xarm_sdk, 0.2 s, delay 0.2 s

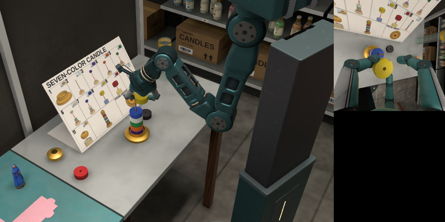R 406 136 229, 51 -26 -82, -13 -97 22, 50, tips 0 -34 153, 25 14 151, -31 18 153. Base. Camera -552 796 1114, 59 -48 -64, -62 -78 1
arm.set_servo_cartesian([406.3, 136.1, 228.6, 164.8, -31.9, 0.7])
arm.set_gripper_position(285)
arm.move_thumb(0.0, -34.0, 152.6)
arm.move_index(25.1, 14.5, 151.0)
arm.move_middle(-31.4, 18.1, 152.7)
base.move(0.0, 0.0, 0.0)

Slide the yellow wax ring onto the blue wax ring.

arm.set_servo_cartesian([431.8, 137.3, 226.2, 163.8, -31.9, 1.2])
arm.set_gripper_position(271)
arm.move_thumb(0.0, -30.4, 151.5)
arm.move_index(27.2, 15.9, 151.4)
arm.move_middle(-25.5, 16.2, 151.2)
base.move(0.2, 0.0, 0.0)
